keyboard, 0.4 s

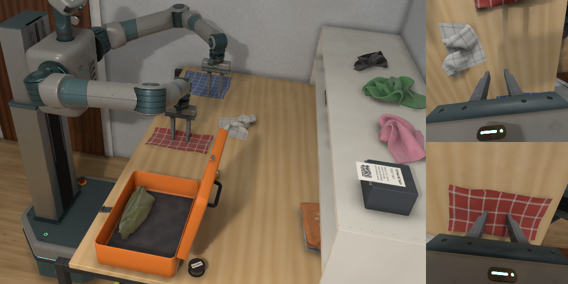R -78 1054 1528, 0 100 0, -98 0 19, 52. L 66 950 1771, 0 100 1, -98 0 18, 40. Base. Camera 1068, 4 57 82, 100 -6 0

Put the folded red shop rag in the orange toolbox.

R> f2 x10
